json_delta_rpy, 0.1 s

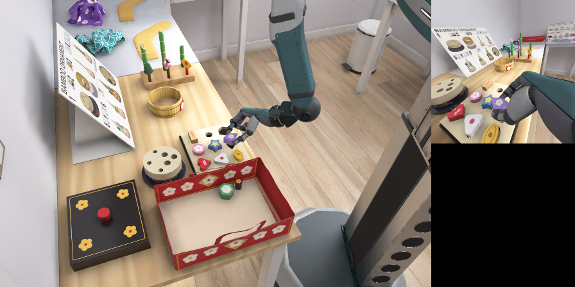R 466 -66 67, 62 38 -68, 53 -85 1, 15, tips 15 26 124, 15 67 125, 7 45 64. Base. Camera 479 674 780, 4 -70 -71, -100 -6 0

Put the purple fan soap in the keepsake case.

{"arm": {"position": {"x": 0.5, "y": 0.1, "z": -2.3}, "grip": 0.00}}
